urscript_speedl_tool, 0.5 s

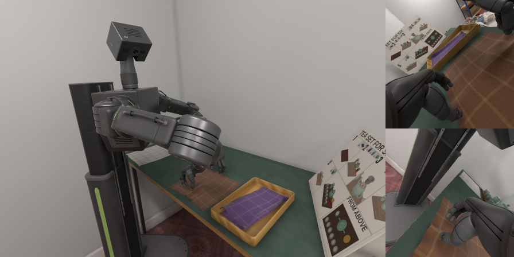R -45 446 676, -1 100 2, -66 -2 75, 30, tips 12 18 104, 20 61 105, 5 61 105, -8 34 56, -18 33 50. L 92 448 811, 1 100 -1, -65 2 76, 48, tips 12 -9 104, 20 -70 105, 5 -70 105, -8 -33 55, -18 -33 50. Base. Camera 483, -2 27 96, 100 6 0

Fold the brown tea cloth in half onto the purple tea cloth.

speedl(in_tool([0.001, -0.006, 0.012, 0.00, 0.00, 0.00]), a=5) # right
rq_move(155) # right
set_thumb([0.000, 0.000, 0.000]) # right
set_index([0.000, 0.000, 0.000]) # right
set_middle([0.000, 0.000, 0.000]) # right
set_ring([0.000, 0.000, 0.000]) # right
set_little([0.000, 0.000, 0.000]) # right
speedl(in_tool([0.001, -0.003, 0.012, 0.00, 0.00, 0.00]), a=5) # left
rq_move(102) # left
set_thumb([0.000, 0.000, 0.000]) # left
set_index([0.000, 0.000, 0.000]) # left
set_middle([0.000, 0.000, 0.000]) # left
set_ring([0.000, 0.000, 0.000]) # left
set_little([0.000, 0.000, 0.000]) # left
set_base([0.000, 0.000, 0.000])
